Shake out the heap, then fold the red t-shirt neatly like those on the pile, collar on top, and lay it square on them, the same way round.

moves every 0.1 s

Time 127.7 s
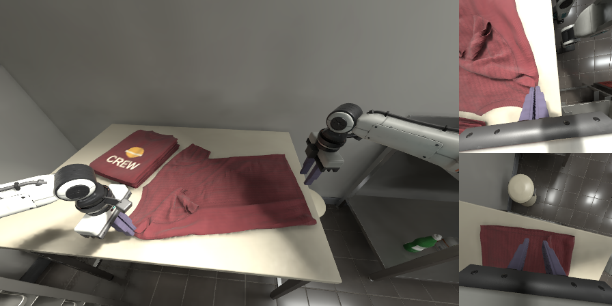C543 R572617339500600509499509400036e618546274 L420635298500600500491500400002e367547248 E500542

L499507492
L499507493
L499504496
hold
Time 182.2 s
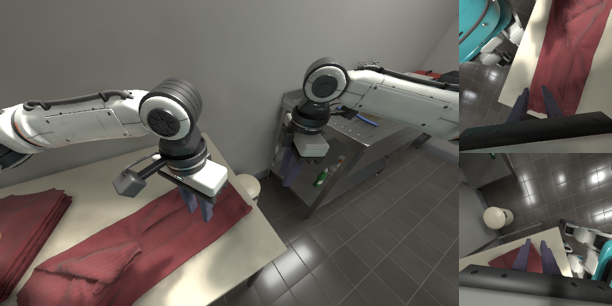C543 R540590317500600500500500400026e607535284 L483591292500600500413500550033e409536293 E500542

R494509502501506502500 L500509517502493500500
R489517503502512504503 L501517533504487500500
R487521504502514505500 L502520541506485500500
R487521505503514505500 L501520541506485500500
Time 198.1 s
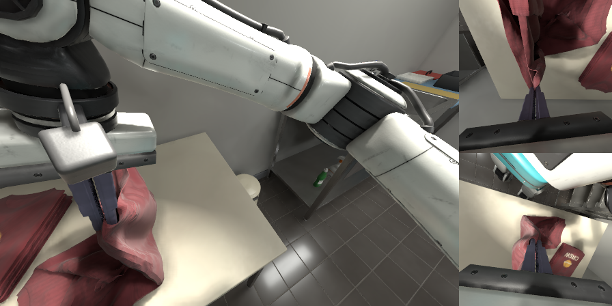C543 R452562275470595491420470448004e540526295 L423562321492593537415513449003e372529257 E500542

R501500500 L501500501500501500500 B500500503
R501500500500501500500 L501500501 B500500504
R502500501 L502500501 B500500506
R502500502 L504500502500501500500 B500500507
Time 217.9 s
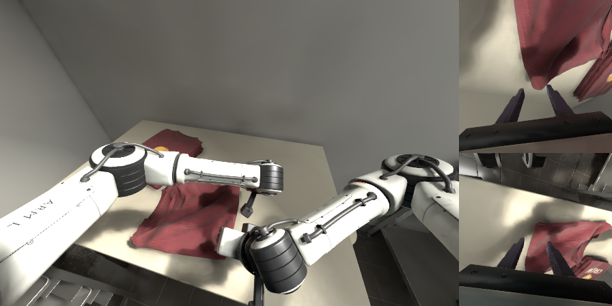C543 R501626288476590537406469515060e586559292 L511626339481582554406469515059e450556297 E500542

R499508500500500496500 L501508499499500496500
R499516499499500493500 L500516498499500493500
R497520498498500492500e479505505 L498519497499500492500
R498520498499500492500 L499518496499500492500
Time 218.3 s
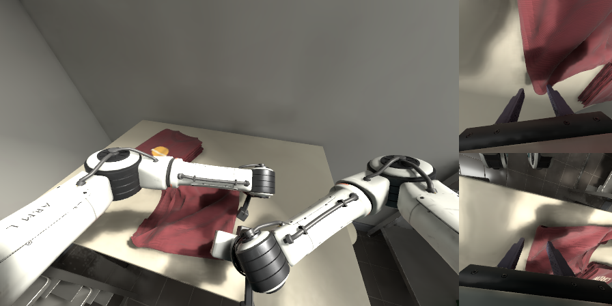C543 R501631288483592536404476516060e580561294 L510631339487584553404475515059e445560297 E500542

R499519497499500492500 L499519497499500492500
R498518497499500493500 L499518497498501492500
R498511499499500496500 L500511498e491503499
hold
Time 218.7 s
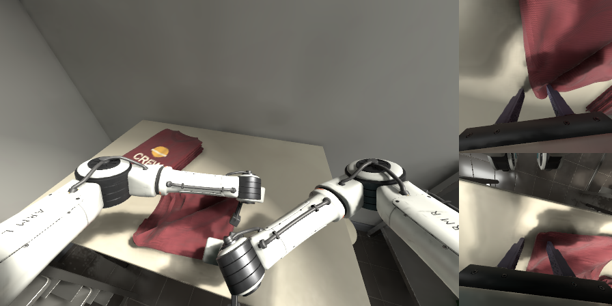C543 R500639287493594535402487516059e572564295 L510638337497586551402487517059e439563296 E500542

hold
R501500500500500500490 L500501500500499500489
hold
hold
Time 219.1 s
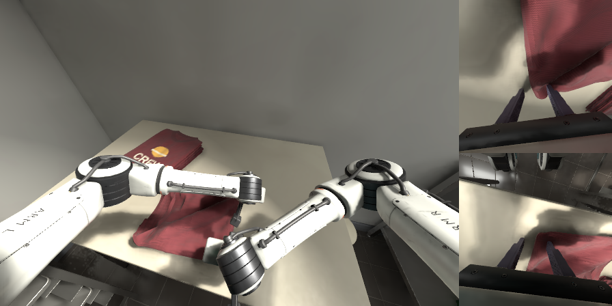C543 R500639287493594534402487516060e572564295 L510638337497586551402487516059e440563296 E500542

R500501500
hold
hold
R500500500500500500488 L500501499500501499489
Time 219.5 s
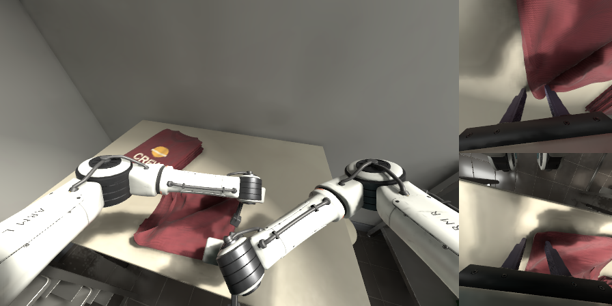C543 R500639287493594534402487516041e572564295 L510638337497586551402487516040e440563296 E500542

R498500501 L498501500500501500500
R495501501500500502489 L495501501500500502490
R494501501500500504500 L494501502500500504490
R494501501501500504490 L494502501500500505490
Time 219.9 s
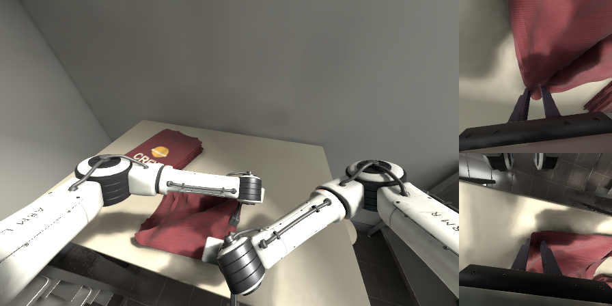C543 R498639287489593535403483516019e573565294 L508638338494585552403483517021e439563296 E500542

R494500502501500505500 L493501501501499506490
R494501501501500507494 L493501501501500507492
R494501501501500509500 L494502502501500509500
R494500501502500511493e517502495 L493502502501500510493
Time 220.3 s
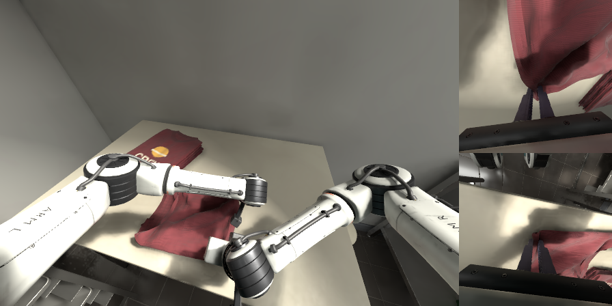C543 R495639288479591537405472516009e577567293 L506638338484583554405472516010e443562296 E500542

R495500501502500510493 L495501501501500510493
R497501501501500508500 L496502501501499508495
R499501501 L497502501501499505495
R499500501500500502500 L498501500500500502495
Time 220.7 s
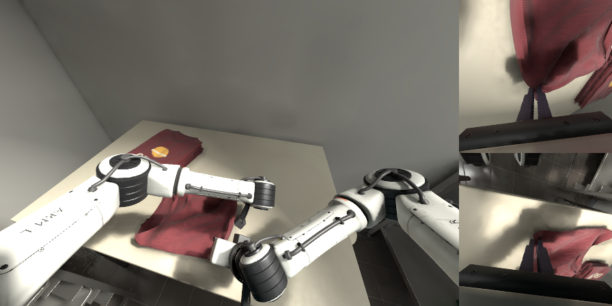C543 R494639288471588538408463516008e582568291 L505638338476580555408463515008e449562296 E500542

hold
hold
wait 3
R497492501500500496500 L496493502499500496500
R494483501499500492500 L494484502499500493500
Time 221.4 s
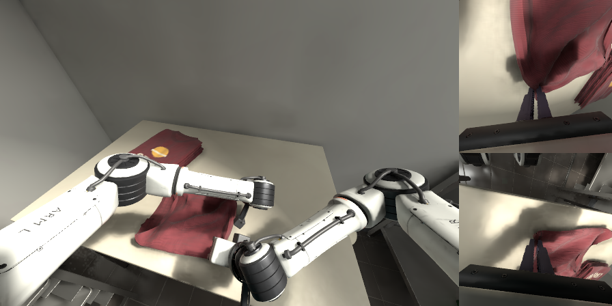C543 R494639288471588538408463516008e581567292 L505638338477581555408463516008e447561296 E500542

R492480501498500491500 L492479502498500491500
R493480501498500491500 L493478502498500491500e474486504
R494479502499500491500 L493479501499500491500
R494480501499500491500e473483508 L494481501499500492500
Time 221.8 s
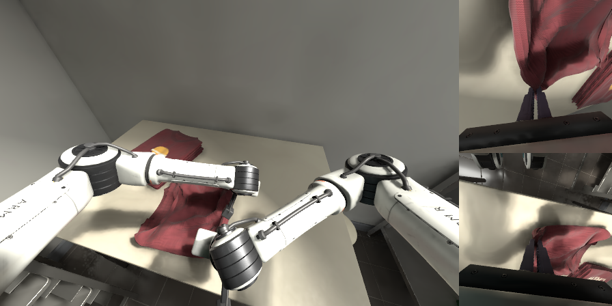C543 R491628289485592536404478516007e569561296 L501628339490584553404478516008e434556298 E500542

R496488500 L496488501499500495500
R499496500500500498500
hold
hold
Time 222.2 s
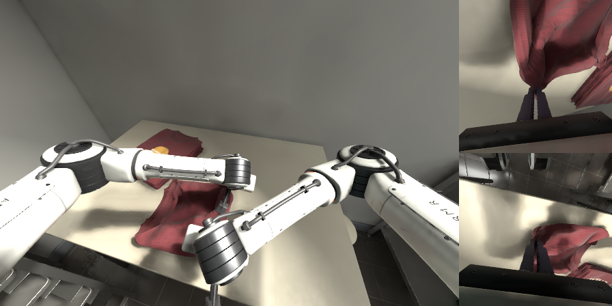C543 R490625289489593535403483516007e565558297 L500624339494585552403483517008e431555297 E500542

hold
R497487502499500498500 L496487501500500498500
R495473503499500496500 L493473503499500496500
R493467503499500496500 L491467503499500495500
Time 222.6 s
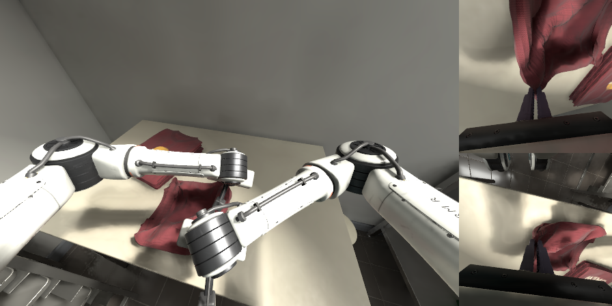C543 R489619289492594534402486516007e562555298 L499619339496586552402485517008e427552297 E500542

R493467503499500496500 L491468503499500495500
R494468503499500495500e484473503 L491468504499500496500e482484498
R494468503499500495500e484460504 L491468504499500496500e483482497
R493468503499500495500e487454501 L492468503499499495500
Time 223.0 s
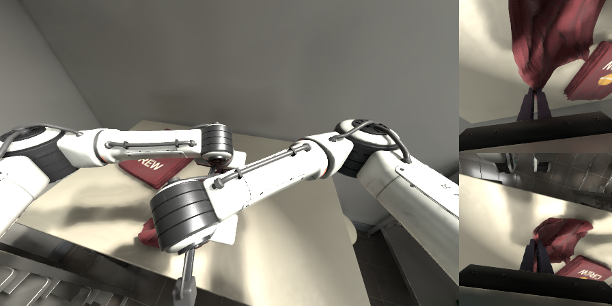C543 R486605291498595532402493517007e556542299 L495605341502586550402492517008e419546296 E500542

R494468503498500496500e489460498 L492468503499499495500
R499468504499499496500e495467497 L495468505500499496500
R504469505499498495500e500467496 L499469507500498496500
R506469506499497495500e501466494 L501469507499497496500
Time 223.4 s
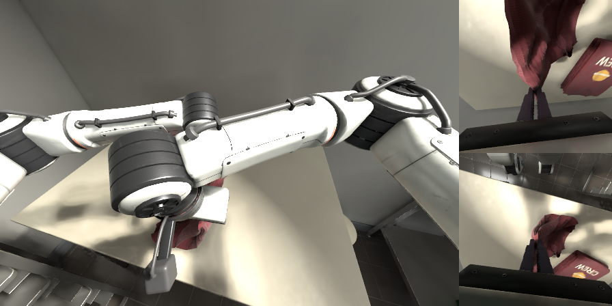C543 R485591292504595531401499515007e553526298 L493591343507586550401499515007e414540295 E500542

R506469507500497495500e503465492 L501469507499497495500
R505469507500497495500e502471492 L501469507500497495500
R505469506500497495500e502472491 L500469507500497495500
R506469507500497495500e503470489 L501469507500497496500
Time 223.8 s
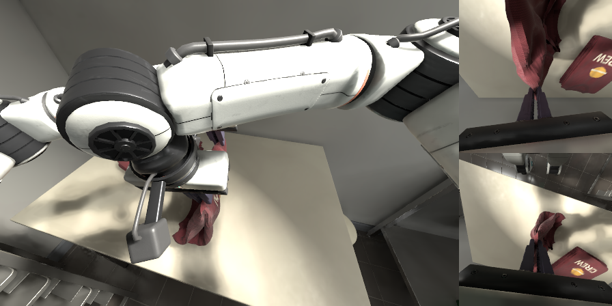C543 R488577295509595530401507510007e554512294 L493577346511586549401507510007e414534295 E500542

R506470507500497495500e503470487 L501470508500497496500
R507476507500496495500e503473487 L500476508500496495500
R508482509501495494500e502480490 L498482508500494493500
R509485509502494494500e501483491 L497485509500494493500
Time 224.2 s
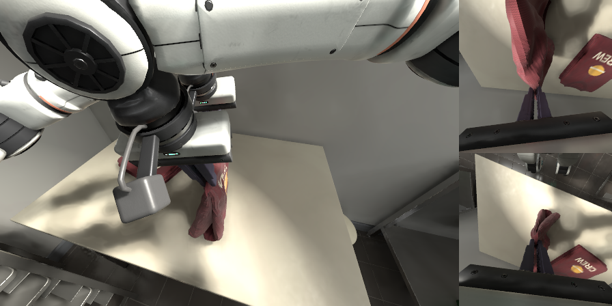C543 R491566298515594531401514504007e555501289 L493566349514586550401514504007e414530295 E500542

R509485509503494493500e501482489 L498485509501494493500
R509484509503494493500e501484490 L499484508501494494500
R508484508502494494500e501485489 L498484508500494494500
R508485509502494494500e502483488 L498484508500494493500
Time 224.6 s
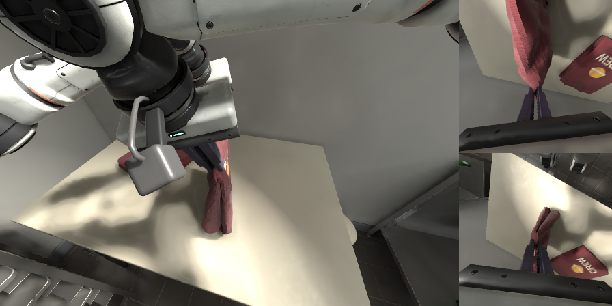C543 R494560302520591536403523496007e555494285 L492560353518584551403523496007e413529294 E500542

R508485509502494493500e501486490 L498485509501494493500
R508484509502494493500e501490493 L498484509501494494500
R508485509503493493500e502489491 L498486509501494494500
R508489511503493494500e502487488 L497490509501494494500
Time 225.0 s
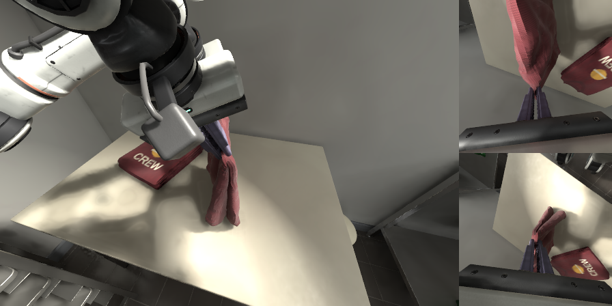C543 R498553306526587541407534487007e556489280 L491553357522581554407533487007e413528294 E500542

R506493513504493494500e502491491 L495493509502494494500
R505494515504493494500e502496496 L494494510503493493500
R505495515504492494500 L493495510503493493500
R506494515504492495500 L494495510502493494500
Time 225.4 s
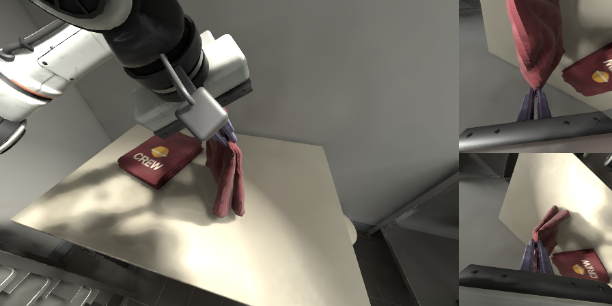C543 R500550312528583548411541480007e557486278 L489550361524578558411542480007e410529293 E500542

R506494514504492495500 L494495510502493494500
R505495514504493494500 L494494510503493494500
R504495514505493494500 L494494510503493494500
R505494514505492494500 L494494510503493494500
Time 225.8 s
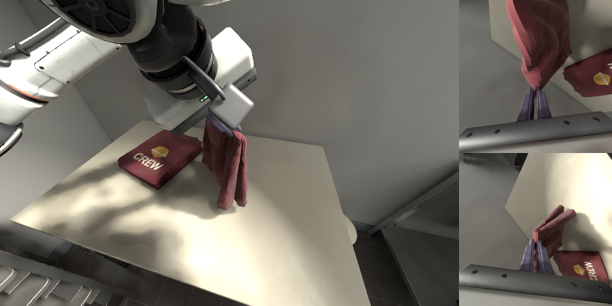C543 R503548318529578556418550472007e558486278 L486548365524573564418550473007e409530292 E500542

R506494514504492494500 L494495509503494494500
R505494515504492494500 L494495509503494494500
R505495515504492495500 L493495510502493493500
R505495514504493495500 L494494511502493493500
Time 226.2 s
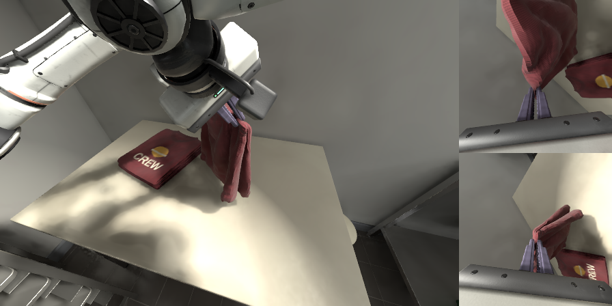C543 R505545325527571565428560465007e561486278 L483545370524568569428560466007e407532292 E500542

R505494514504493494500 L495494510503493494500
R504494514504492494500 L494495510503493494500
R504494514504492495500 L493495509503493494500
R505494514504492495500e508497497 L493494510503493494500
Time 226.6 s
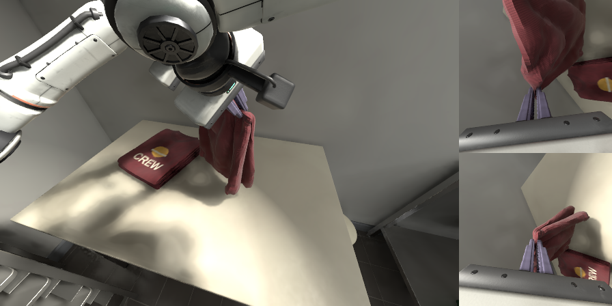C543 R507543332525565572437567461007e564486278 L480543374523563574437568462007e406533291 E500542

R505495513504493495500 L494494509502494494500
R502497507503496496500 L496497505501496496500
R500499502
L500500500
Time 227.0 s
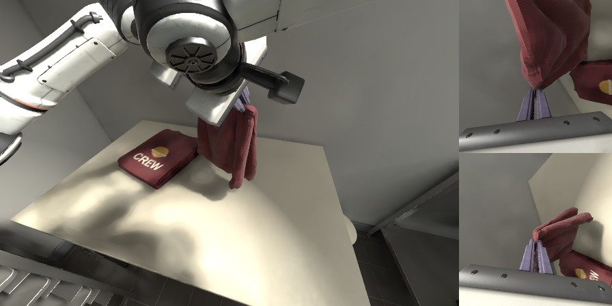C543 R509542335524560576444572460007e566485277 L479542377522560577444572459007e406534291 E500542

hold
hold
hold
hold
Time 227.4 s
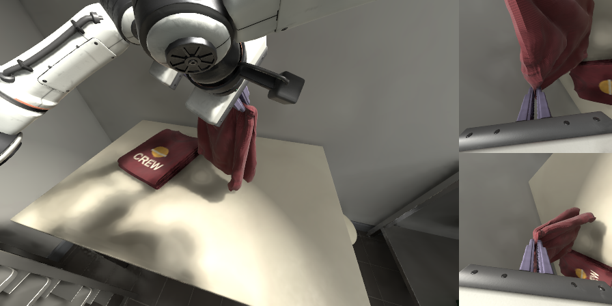C543 R509542335524560576444572460007e566485277 L479542377522560577444572459007e406534291 E500542

L501499499
hold
hold
hold
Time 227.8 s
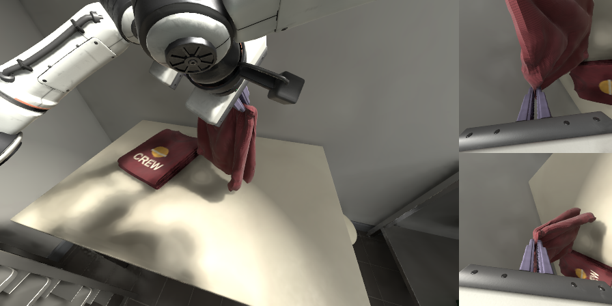C543 R509542335524560576444572460007e566485277 L479541377522560577444572459007e406534291 E500542

hold
hold
hold
hold
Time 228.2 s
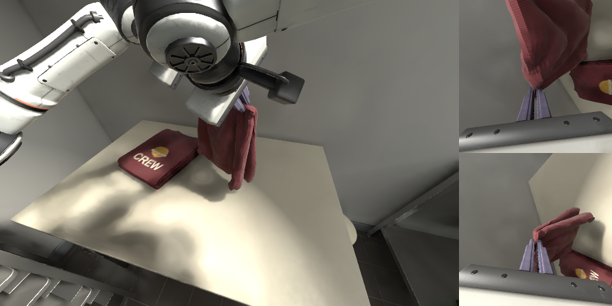C543 R509542335524560576444572460007e566485277 L479541377522560577444572459007e406534291 E500542

hold
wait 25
B502500502
B504500504
B507500505
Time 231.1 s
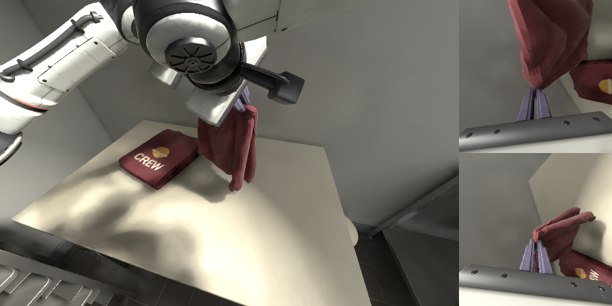C543 R509542335524560576444572460007e566485277 L479541377522560577444572459007e406534291 E500542

B508500506
B509500507
B509500508
B509500508
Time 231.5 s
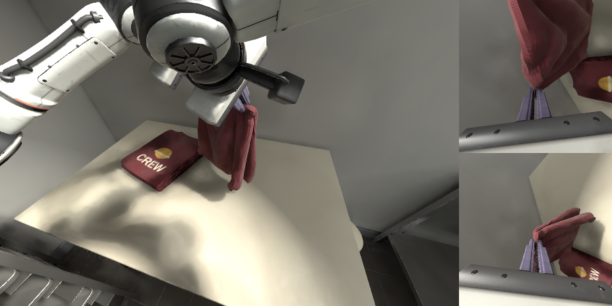C543 R509542335524560576444572460007e566485276 L479541377522560577444572459007e406534291 E500542

B509500507
B508500506
B506500505
B504500504
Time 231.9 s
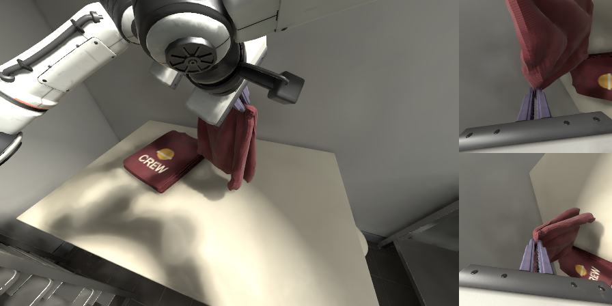C543 R509542335524560576444572460007e566485277 L479541377522560577444572459007e406534291 E500542

hold
hold
hold
hold
hold
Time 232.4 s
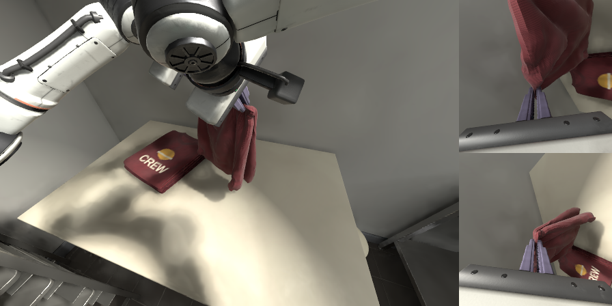C543 R509542335524560576444572460007e566485277 L479541377522560577444572459007e406534291 E500542

hold
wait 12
R497499513503497498500 L493499510502497498500
R494498526505493496500 L486498520505494496500
R493499531505492495500 L484499524506493495500
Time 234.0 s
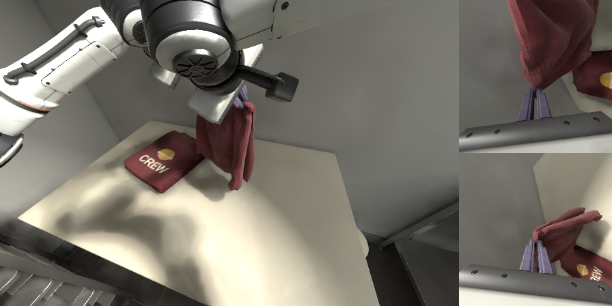C543 R507541341522557579448575460007e565486278 L476541381520557580447575460007e405535291 E500542

R493498531506492495500 L484499523506493494500
R492498530506492496500 L484497522506492495500
R492497530506491496500e500504504 L484498523505492495500
R493497530506491495500 L485498523505493495500
